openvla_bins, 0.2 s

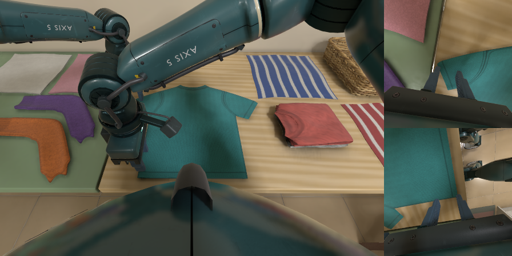R -115 66 410, 0 61 79, 2 79 -61, 37. L -185 -100 572, -2 62 78, 100 0 2, 36. Base. Head 0 52. Camera 425, 0 -62 -79

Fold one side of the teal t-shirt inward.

126 136 138 128 129 129 80 128 129 130 128 128 128 84 128 128 128 128 128
